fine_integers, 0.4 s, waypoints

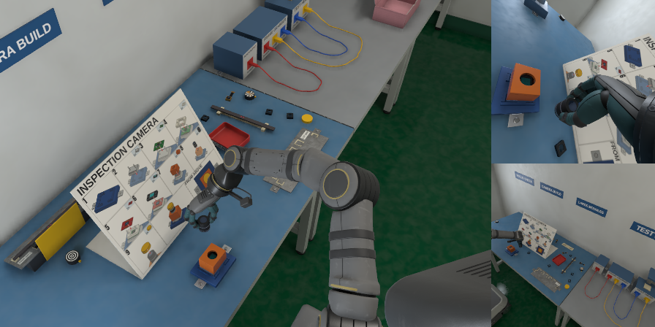R 501 -186 88, 0 0 -100, 66 75 0, 24, tips 12 19 104, 18 56 105, 3 56 105. Base. Camera 51 354 1092, 34 -57 -75, -86 -51 0
50055,-18590,8764,11019,29384,-17,2409,1239,1890,10435,1820,5555,10540,345,5563,10488,0,0,0

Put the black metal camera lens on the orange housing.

44121,-13316,11018,1988,31398,-39,927,1459,4035,9785,1687,4121,10088,389,4910,10261,-1,4,0
